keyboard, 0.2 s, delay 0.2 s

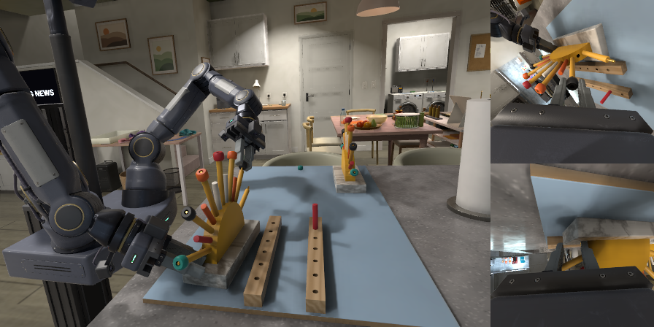R -108 307 486, 84 54 7, -8 -1 100, 30. L -17 186 735, -10 60 -80, 65 64 40, 20. Base. Camera 361, -2 25 97, 100 7 0

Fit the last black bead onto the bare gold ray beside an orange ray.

L> a1 f1 s1 x20
